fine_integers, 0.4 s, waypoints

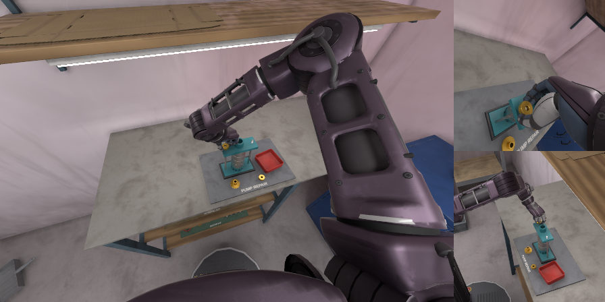R 492 -49 1090, 0 0 -100, 69 -72 0, 23, tips 13 20 104, 20 56 106, 5 56 106, -9 34 55, -18 33 50. Base. Head -7 52. Camera 127 -11 1522, 62 -7 -78, -12 -99 0
49194,-4945,109022,29125,11738,-70,2306,1293,2029,10431,1959,5599,10562,545,5591,10596,-862,3427,5518,-1767,3285,4979,0,0,0,-1219,9005

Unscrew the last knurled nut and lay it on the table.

49308,-4945,108994,27094,15858,7,487,1388,3703,10000,1883,4754,10377,448,4715,10218,-862,3427,5318,-1767,3286,4779,-3,-2,-2,-1216,9006
